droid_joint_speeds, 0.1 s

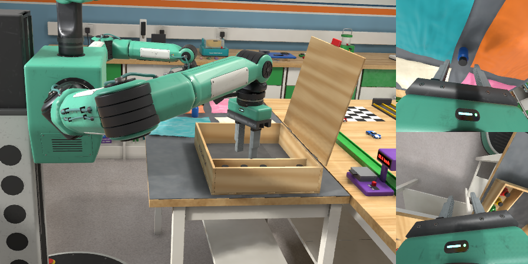R joints 131 66 -117 110 -71 94 -165, 505 -375 206, 1 1 -100, -44 90 0, 42. L joints 119 86 -119 106 -93 79 -154, 516 551 74, 21 2 -98, -11 99 -1, 59. Torso joints 465. Base. Camera 211 -1446 628, 15 93 -33, 99 -14 5

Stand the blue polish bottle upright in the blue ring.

[0.00, 0.00, 0.00, 0.00, 0.00, 0.00, 0.00, 0.62, -0.15, 0.00, -0.06, 0.00, -0.07, -0.20, 0.01, 0.49, 0.000, 0.000, 0.000, 0.00]
